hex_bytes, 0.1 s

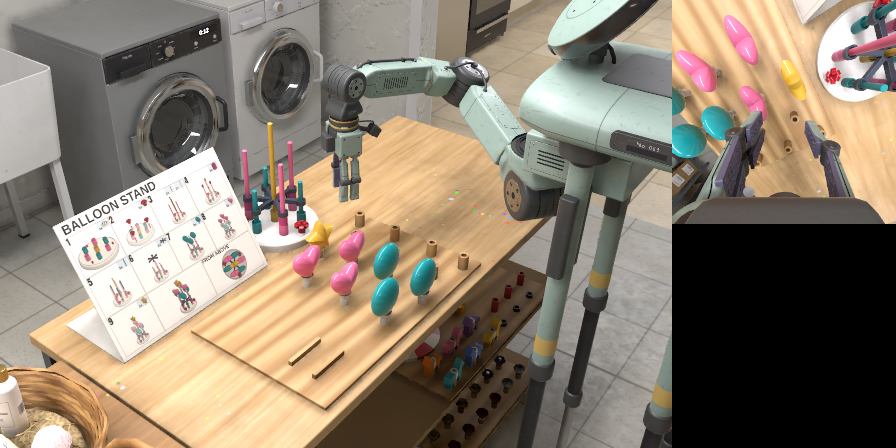R 11 868 1507, -1 100 0, -39 -1 92, 54. Base. Camera 1068, 0 54 84, 100 1 0

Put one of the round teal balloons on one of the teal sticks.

7DC6A78118098066A78D3800800800
